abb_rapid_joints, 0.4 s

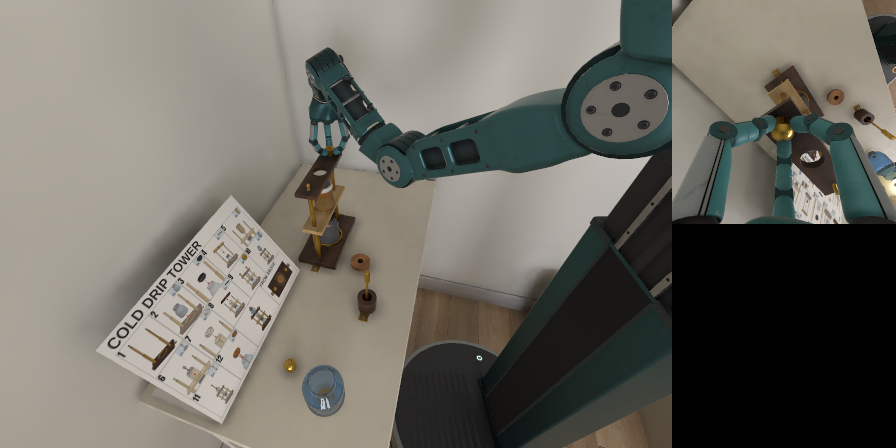R joints 47 48 76 -21 -89 -153, 441 -445 1014, 0 1 -100, -16 99 1, 20, tips 0 -20 152, 15 9 151, -15 9 151. Torso joints 698. Base. Camera 351 324 1474, 9 -71 -70, -100 -5 -7
MoveAbsJ [47.1,47.9,75.7,-20.7,-89.0,-152.5], vmax, fine, tool0;
g_MoveTo 19.6;
Set_thumb [0.0,-19.6,151.8];
Set_index [15.1,8.7,151.3];
Set_middle [-15.0,8.7,151.2];
Set_torso [698.0];
Set_base [0.0,0.0,0.0];

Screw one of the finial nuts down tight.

MoveAbsJ [47.2,48.5,76.3,-20.3,-89.9,-153.3], vmax, fine, tool0;
g_MoveTo 27.3;
Set_thumb [0.0,-24.7,151.6];
Set_index [19.5,11.3,151.4];
Set_middle [-19.5,11.3,151.3];
